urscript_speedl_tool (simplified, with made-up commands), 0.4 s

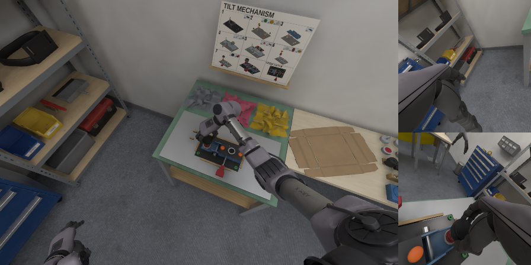R 43 797 419, 1 100 0, -96 1 -27, 47, tips 15 16 125, 23 77 126, 5 77 126, -11 40 65, -27 37 59. L -447 779 -23, 0 100 0, 58 0 -81, 96, tips 15 12 123, 26 -105 124, 5 -106 125, -16 -106 122, -40 -102 103. Base. Head -36 60. Camera 1668, 0 87 50, 100 0 0

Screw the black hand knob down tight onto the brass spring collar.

right: speedl(in_tool([-0.001, 0.004, 0.000, 0.00, 0.00, 2.08]), a=5)
right: rq_move(173)
right: set_thumb([0.001, 0.012, -0.003])
right: set_index([-0.002, -0.009, -0.001])
right: set_middle([0.000, -0.007, -0.002])
right: set_ring([0.000, 0.000, -0.007])
right: set_little([0.000, 0.000, -0.006])
left: speedl(in_tool([0.000, 0.000, 0.000, 0.00, 0.00, 0.00]), a=5)
left: rq_move(0)
left: set_thumb([0.000, 0.000, 0.000])
left: set_index([0.000, 0.000, 0.000])
left: set_middle([0.000, 0.000, 0.000])
left: set_ring([0.000, 0.000, 0.000])
left: set_little([0.000, 0.000, 0.000])
set_base([0.000, 0.000, 0.000])
set_head([0.00, 0.00])
